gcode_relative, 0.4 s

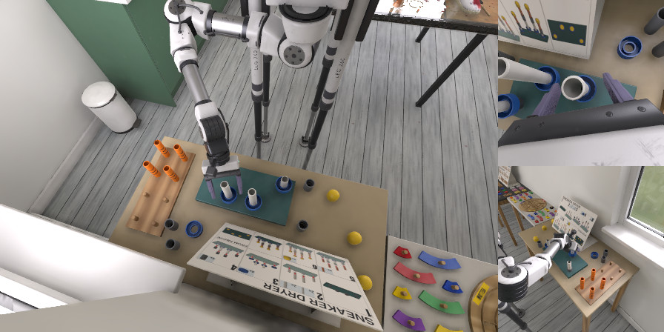R 631 -163 101, 53 19 -83, 34 -94 0, 80. Base. Camera 853 -4 815, -41 -13 -90, -19 98 -6

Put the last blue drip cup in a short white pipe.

G91 G1 X68.8 Y5.3 Z23.9 A-4.0 B11.1 C2.8 S79.6
